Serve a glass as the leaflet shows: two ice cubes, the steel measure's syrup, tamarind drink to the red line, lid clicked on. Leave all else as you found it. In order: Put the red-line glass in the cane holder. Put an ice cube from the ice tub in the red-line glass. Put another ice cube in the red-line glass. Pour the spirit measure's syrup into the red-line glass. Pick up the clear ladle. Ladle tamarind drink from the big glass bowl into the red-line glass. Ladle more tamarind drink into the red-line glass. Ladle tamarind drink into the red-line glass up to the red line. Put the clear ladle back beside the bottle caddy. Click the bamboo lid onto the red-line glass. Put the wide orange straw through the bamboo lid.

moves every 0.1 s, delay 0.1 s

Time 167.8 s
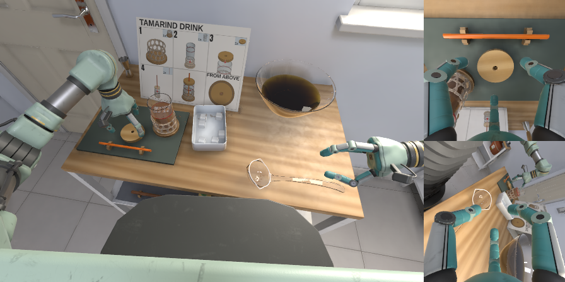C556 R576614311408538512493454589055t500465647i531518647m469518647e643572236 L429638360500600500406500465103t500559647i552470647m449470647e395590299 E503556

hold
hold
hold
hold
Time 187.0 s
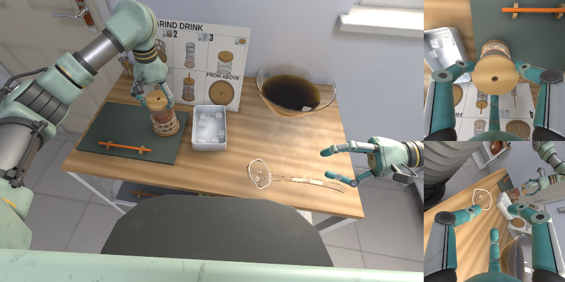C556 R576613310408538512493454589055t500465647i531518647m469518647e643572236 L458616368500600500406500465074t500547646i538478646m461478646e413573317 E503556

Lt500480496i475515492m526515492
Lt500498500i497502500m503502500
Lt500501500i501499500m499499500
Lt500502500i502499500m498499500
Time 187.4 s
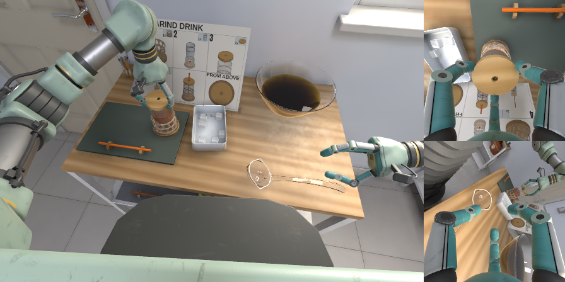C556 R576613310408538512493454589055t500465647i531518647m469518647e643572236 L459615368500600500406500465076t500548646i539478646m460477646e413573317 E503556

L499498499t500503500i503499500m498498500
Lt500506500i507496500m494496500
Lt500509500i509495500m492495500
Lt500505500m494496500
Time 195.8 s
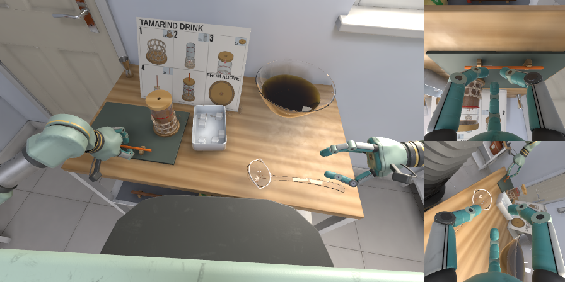C556 R577614311408538512493454589055t500465647i531518647m469518647e643572237 L430638336508589545407523471024t500521647i517490647m483490646e374595263 E503556

hold
hold
hold
hold
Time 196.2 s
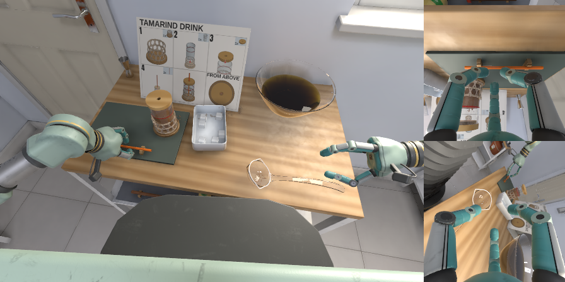C556 R577614311408538512493454589055t500465647i531518647m469518647e643572237 L430638336508589545407523471024t500521647i517490647m483490646e374595263 E503556

hold
hold
hold
hold
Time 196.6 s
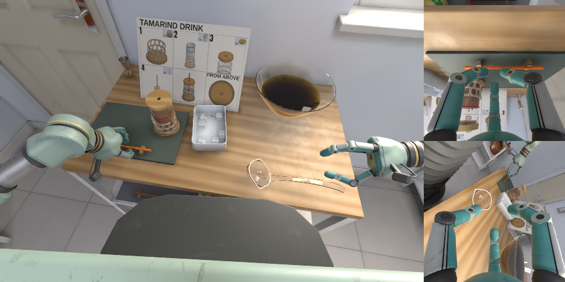C556 R577614311408538512493454589055t500465647i531518647m469518647e643572237 L430638336508589545407523471024t500521647i517490647m483490646e374595263 E503556

hold
hold
hold
hold
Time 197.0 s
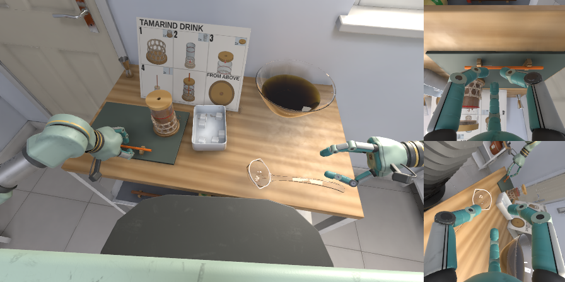C556 R577614311408538512493454589055t500465647i531518647m469518647e643572237 L430638336508589545407523471024t500521647i517490647m483490646e374595263 E503556

hold
hold
hold
hold
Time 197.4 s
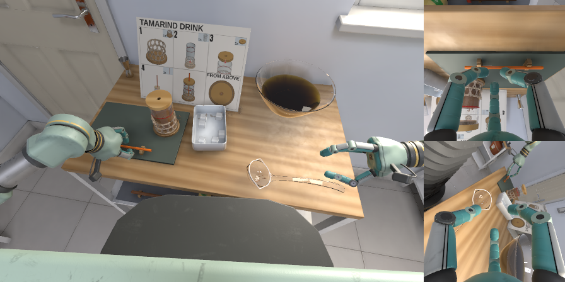C556 R577614311408538512493454589055t500465647i531518647m469518647e643572237 L430638336508589545407523471024t500521647i517490647m483490646e374595263 E503556

hold
hold
hold
hold
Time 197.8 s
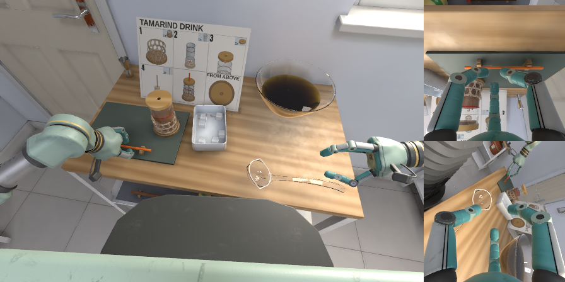C556 R577614311408538512493454589055t500465647i531518647m469518647e643572237 L430638336508589545407523471024t500521647i517490647m483490646e374595263 E503556

hold
hold
hold
hold
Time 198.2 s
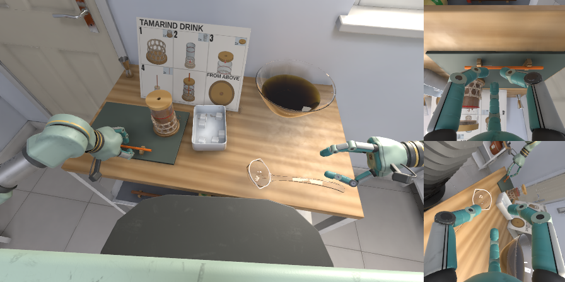C556 R577614311408538512493454589055t500465647i531518647m469518647e643572237 L430638336508589545407523471024t500521647i517490647m483490646e374595263 E503556

hold
hold
hold
hold
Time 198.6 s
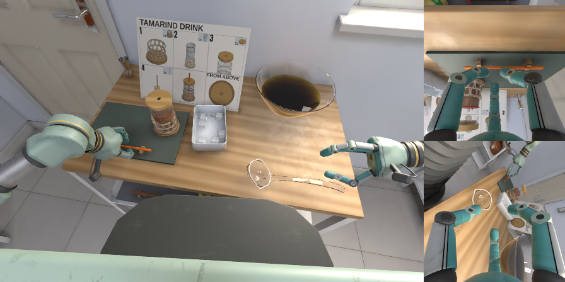C556 R577614311408538512493454589055t500465647i531518647m469518647e643572237 L430638336508589545407523471024t500521647i517490647m483490646e374595263 E503556

hold
hold
hold
hold
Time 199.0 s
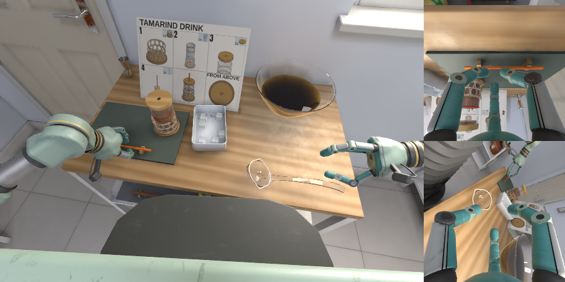C556 R577614311408538512493454589055t500465647i531518647m469518647e643572237 L430638336508589545407523471024t500521647i517490647m483490646e374595263 E503556

hold
hold
hold
hold
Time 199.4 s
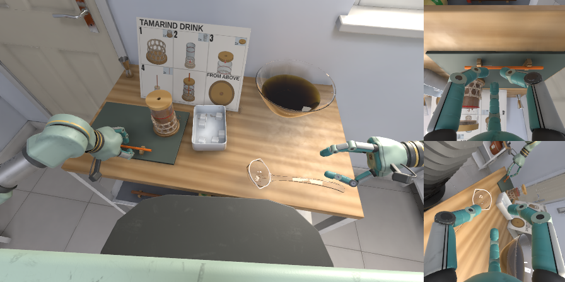C556 R577614311408538512493454589055t500465647i531518647m469518647e643572237 L430638336508589545407523471024t500521647i517490647m483490646e374595263 E503556

hold
hold
L500502500
L500505502
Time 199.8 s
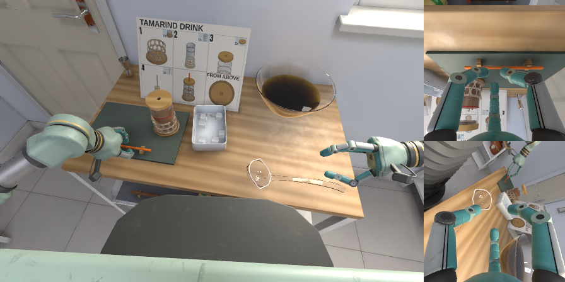C556 R577614311408538512493454589055t500465647i531518647m469518647e643572237 L430638336508589545407523471024t500521647i517490647m483490646e374595263 E503556

L501513506e509513501
L501520509e512517501
L502523511e514519501
L502522511
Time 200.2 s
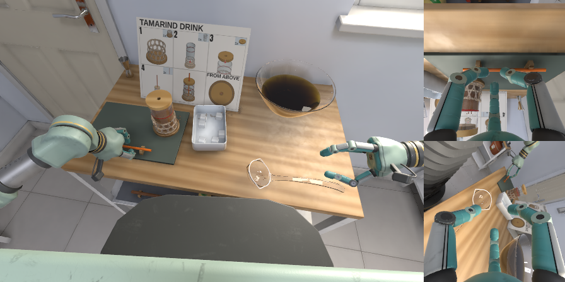C556 R577614311408538512493454589055t500465647i531518647m469518647e643572237 L430641338508589545407523471024t500521647i517490647m483490646e376598263 E503556

L501516508
L501510505
hold
L500501500
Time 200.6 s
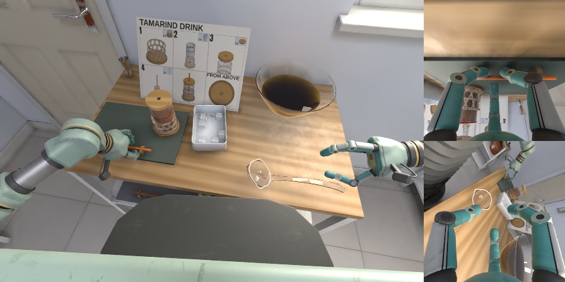C556 R577614311408538512493454589055t500465647i531518647m469518647e643572237 L431647341508589545407523471024t500521647i517490647m483490646e379602263 E503556

hold
Lt500496500i496502500m503501501
Lt500495500i495503500m503502501
Lt500495500m504502500
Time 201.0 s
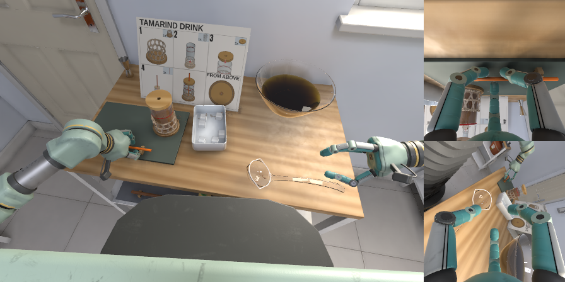C556 R577614311408538512493454589055t500465647i531518647m469518647e643572237 L431648341508589545407523471023t500520647i517490647m483490646e379603264 E503556

Lt500495500i495503500m505503500
Lt500498499i497502498m504502498
Lt500498499i496502498m504503498
Lt500497499i496502498m505503498
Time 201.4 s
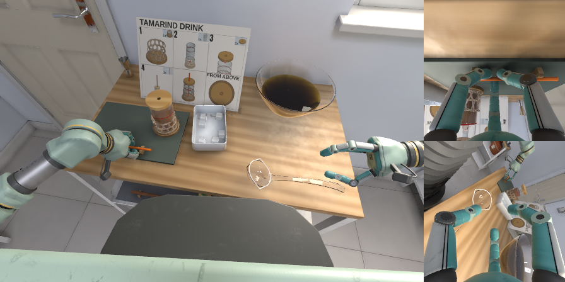C556 R577614311408538512493454589055t500465647i531518647m469518647e643572237 L431648341508589545407523471012t500514647i512493647m487492647e379602263 E503556

hold
hold
hold
hold
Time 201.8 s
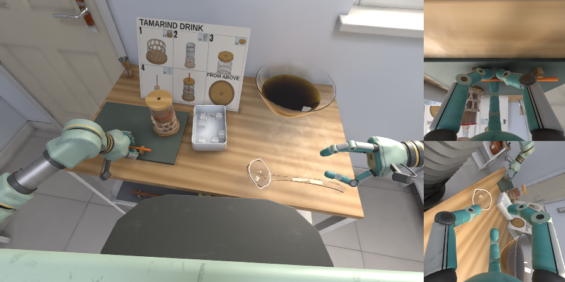C556 R577614311408538512493454589055t500465647i531518647m469518647e643572237 L431648341508589545407523471010t500513646i511495646m488493647e379602263 E503556

hold
hold
hold
hold
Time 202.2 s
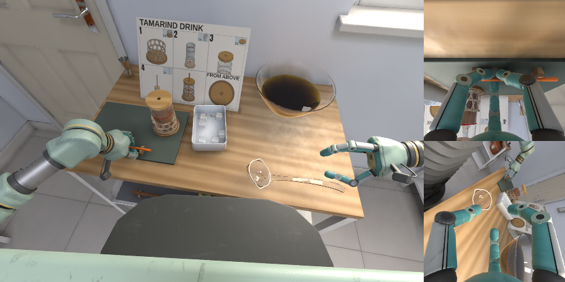C556 R577614311408538512493454589055t500465647i531518647m469518647e643572237 L431648341508589545407523471010t500513646i511495646m488493647e379602263 E503556

L499496499
L500491499
L501482500499501498500
L503472501499501496500
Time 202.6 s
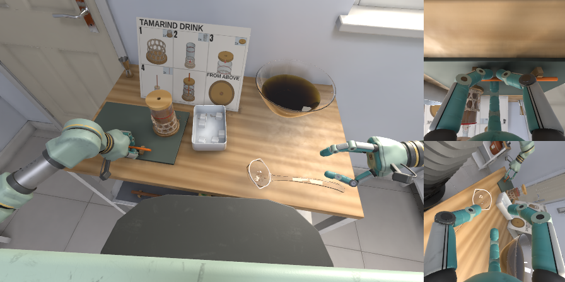C556 R577614311408538512493454589055t500465647i531518647m469518647e643572237 L431647341508589545407523471010t500513646i511495646m488493647e379602264 E503556

L508462503498501491500
L513456505497500486500
L517453508496500481500
L520452510496501478500e497485515
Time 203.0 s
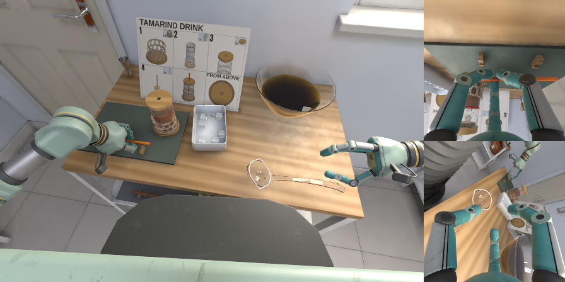C556 R577614311408538512493454589055t500465647i531518647m469518647e643572237 L433637342514589543409529471010t500513646i511495646m488493647e377597267 E503556

L520452511496501476500e498488513
L519452512496501475500e500490513
L518453512495501474500e500491512
L516454513495501474500e502493512
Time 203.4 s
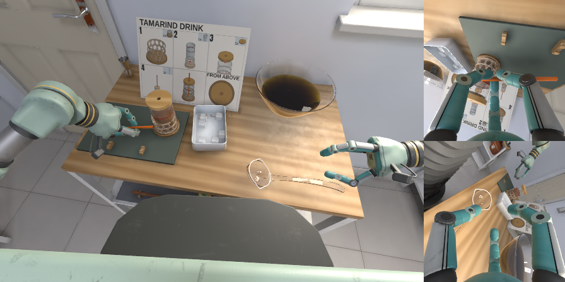C556 R577614311408538512493454589055t500465647i531518647m469518647e643572237 L440623345536585539418549469010t500513646i511495646m488493647e375593271 E503556

L515455513495501474500
L513456513495501475500
L512457513496500475500
L510458513496500475500
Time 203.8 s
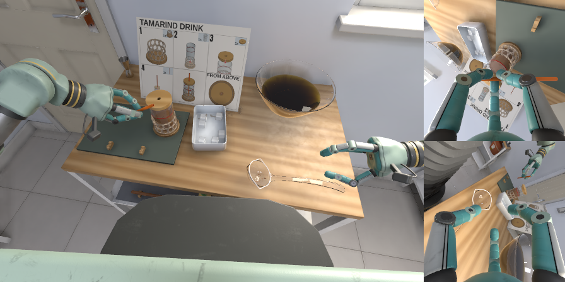C556 R577614311408538512493454589055t500465647i531518647m469518647e643572237 L446609350558574534434567466010t500513646i511495646m488493647e376590275 E503556

L509459513496500474500
L507461514495501474500
L507463514495501474500
L506465515495501475500e515511514
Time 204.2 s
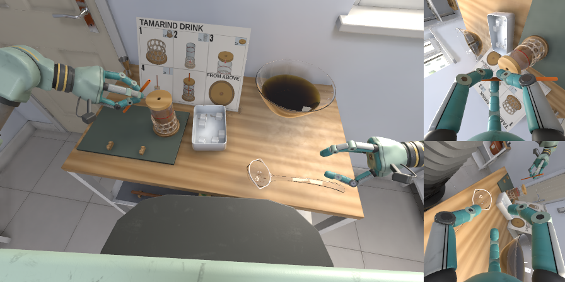C556 R577614311408538512493454589055t500465647i531518647m469518647e643572237 L450596354576557531455581463010t500513646i511495646m488493647e377590278 E503556

L507469515496500475500
L507472516496500475500
L508476516496500475500
L508480517495501475500
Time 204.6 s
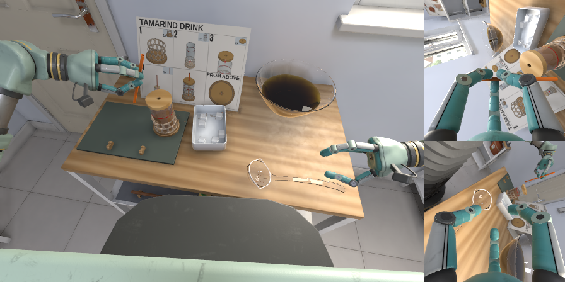C556 R577613311408538512493454589055t500465647i531518647m469518647e643572236 L453585359589536528478588458010t500513646i511495646m488493647e382593282 E503556

L509486517495501475500
L509491516496500476500
L508499513497500480500
L506505509497500485500
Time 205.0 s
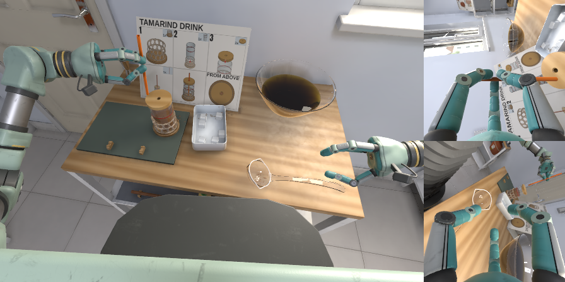C556 R577613311408538512493454589055t500465647i531518647m469518647e643572236 L456579365596512525501589454010t500513646i511495646m488493647e389599285 E503556

L503508505
L502509502499500496500
hold
hold
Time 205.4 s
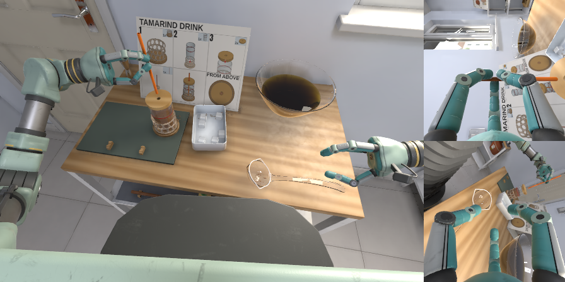C556 R576613311408538512493454589055t500465647i531518647m469518647e643572236 L457581367597500525512586451010t500513646i511495646m488493647e394603286 E503556

L499500499
hold
hold
hold
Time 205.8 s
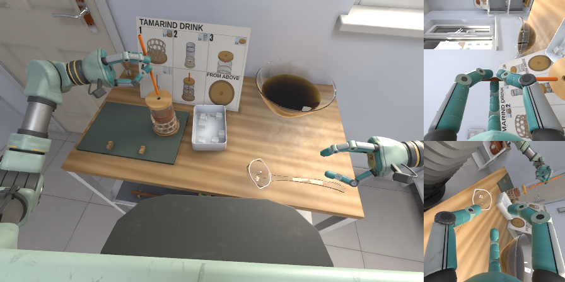C556 R577613311408538512493454589055t500465647i531518647m469518647e643572236 L457582367597500525513586451010t500513646i511495646m488493647e395604286 E503556

hold
hold
Li496499499
L499499499
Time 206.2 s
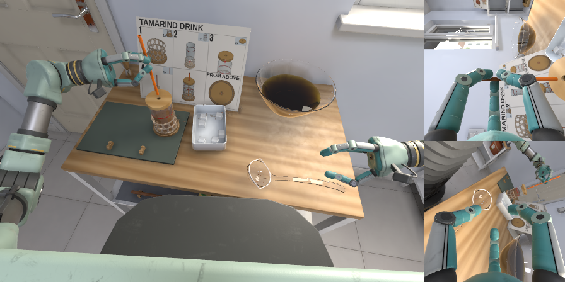C556 R577613311408538512493454589055t500465647i531518647m469518647e643572236 L457582367597500525513586451010t500513646i511495646m488493647e395604286 E503556

hold
Li497502499
hold
hold
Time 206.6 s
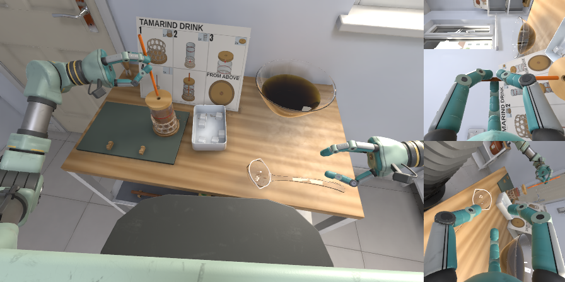C556 R576613311408538512493454589055t500465647i531518647m469518647e643572236 L457582367597500525513586451010t500513646i510494646m487493647e395604286 E503556

hold
hold
hold
hold
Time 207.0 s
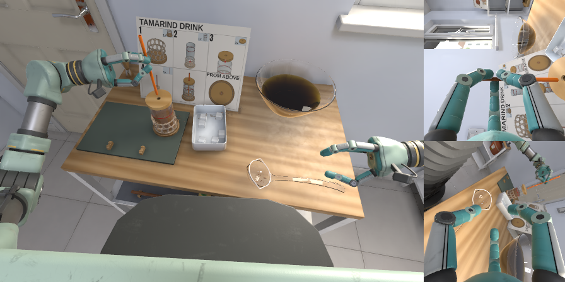C556 R576613311408538512493454589055t500465647i531518647m469518647e643572236 L457582367597500525513586451009t500513646i510495646m488493647e395604286 E503556

hold
hold
hold
hold
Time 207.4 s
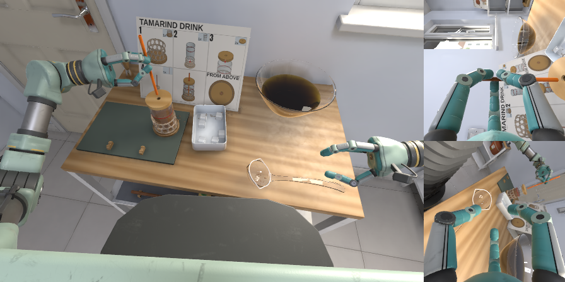C556 R576613311408538512493454589055t500465647i531518647m469518647e643572236 L457582367597500525513586451009t500513646i510495646m488493647e395604286 E503556

hold
hold
hold
hold
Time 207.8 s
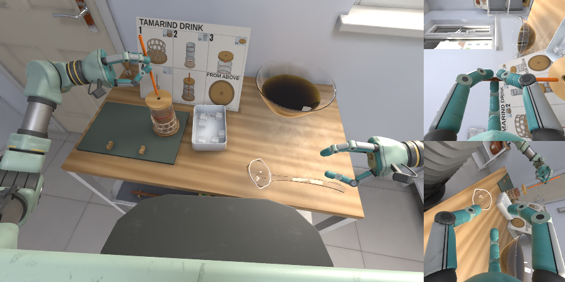C556 R576613311408538512493454589055t500465647i531518647m469518647e643572236 L457582367597500525513586451009t500513646i510495646m488493647e395604286 E503556

hold
Li497499499
hold
hold
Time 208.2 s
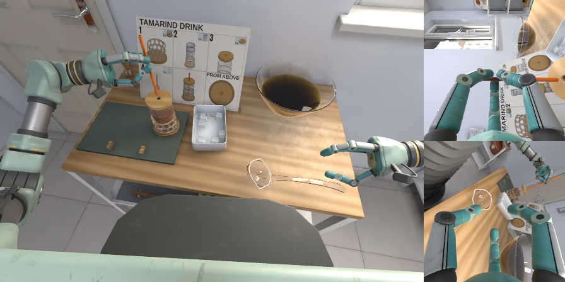C556 R577613311408538512493454589055t500465647i531518647m469518647e643572236 L457582367597500525513586451009t500513646i510495646m488493647e395604286 E503556

Li497501499
hold
hold
hold
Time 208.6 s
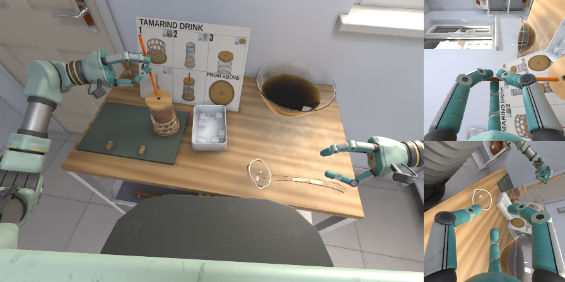C556 R577613311408538512493454589055t500465647i531518647m469518647e643572236 L457582367597500525513586451009t500513646i510495646m488493647e395604286 E503556

hold
L499499499
L499501499
L499504499500500499500
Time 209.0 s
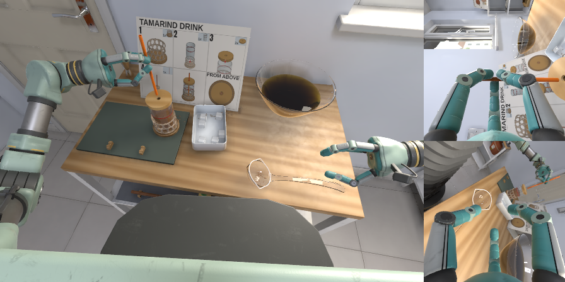C556 R577613311408538512493454589055t500465647i531518647m469518647e643572236 L457582367597500525513586451009t500513646i510495646m488493647e395604286 E503556

L499509499499500499500
L499515499
L499521499
L499530499
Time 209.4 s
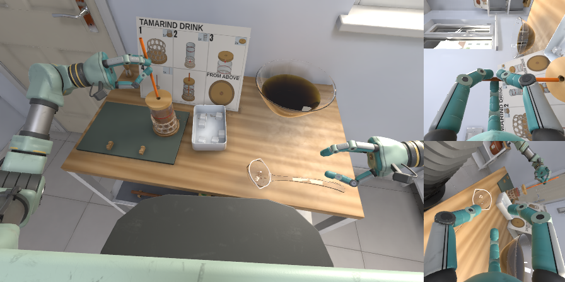C556 R577613311408538512493454589055t500465647i531518647m469518647e643572236 L457584368597499525513586451009t500513646i510495646m488493647e395605285 E503556

L499537499
L499541499
L499540499
L499533499
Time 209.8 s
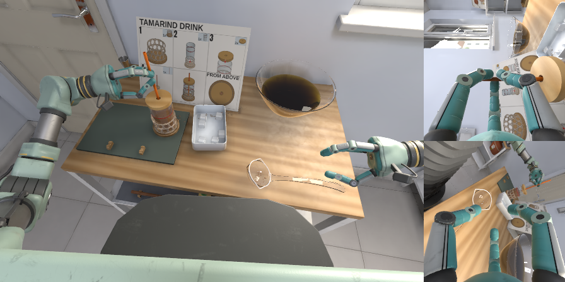C556 R576613311408538512493454589055t500465647i531518647m469518647e643572236 L457595368597499525513586451009t500513646i510495646m487493647e398609284 E503556

L500523499
hold
hold
L499501499
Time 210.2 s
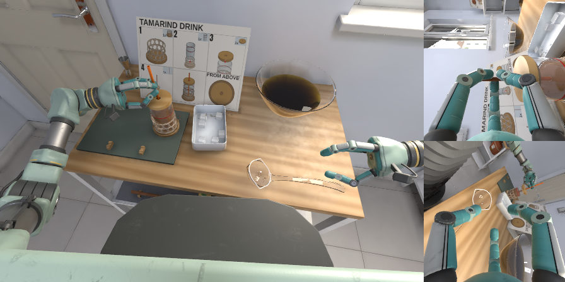C556 R576613311408538512493454589055t500465647i531518647m469518647e643572236 L457604368597499525514586451009t500513646i510495646m487493647e401611283 E503556

hold
hold
hold
hold
